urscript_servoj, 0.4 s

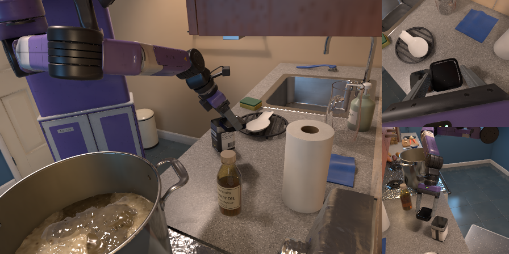R joints -24 97 -107 111 68 -48 -131, 429 581 152, -8 51 -86, 99 12 -2, 81. Torso joints 541. Camera 1233 298 588, -87 15 -46, 22 97 -10
servoj([-0.4206, 1.7008, -1.8706, 1.9328, 1.1786, -0.8291, -2.2796])
rq_move(68)
set_torso([0.541])

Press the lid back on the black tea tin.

servoj([-0.5305, 1.6798, -1.8355, 1.9227, 1.2830, -0.8999, -2.2326])
rq_move(91)
